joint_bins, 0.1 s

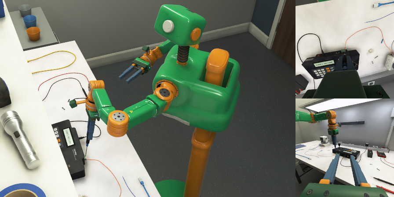R joints 29 78 -64 128 2 22 -122, 316 -40 188, 32 94 -10, 94 -33 -9, 35. L joints 104 70 -99 119 -96 99 87, 329 294 142, 7 23 -97, -64 76 14, 12. Torso joints 780. Camera -226 1249 1353, 23 -70 -68, -94 -35 4

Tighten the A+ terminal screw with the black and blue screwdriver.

128 128 128 128 128 128 128 111 127 130 130 129 127 128 85 0 128
